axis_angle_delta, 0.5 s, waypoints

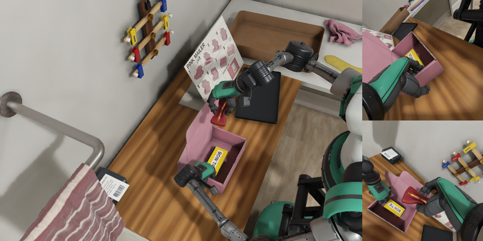R 489 -39 350, -1 0 -100, 100 2 -1, 25, tips 15 26 125, 24 66 126, 6 65 126, -10 40 65, -21 39 59. L 487 95 53, -4 1 -100, 24 97 0, 38, tips 15 -20 124, 21 -73 126, 4 -74 125, -12 -73 121, -27 -76 109. Base. Camera 323 652 1195, 26 -56 -79, -93 -38 -4

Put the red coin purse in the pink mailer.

right position: -0.1 1.2 -20.3; rotation: 0.01 -0.01 -1.00 6.7; gripper: 1.0; thumb: 0.0 0.5 -0.1; index: 0.0 -0.3 -0.1; middle: 0.0 -0.3 -0.1; ring: 0.0 0.0 -0.1; little: 0.0 0.0 0.0
left position: 0.0 -0.1 0.0; gripper: 3.8; thumb: 0.0 0.0 0.0; index: 0.0 0.0 0.0; middle: 0.0 0.0 0.0; ring: 0.0 0.0 0.0; little: 0.0 0.0 0.1
base: 0.0 0.0 0.0
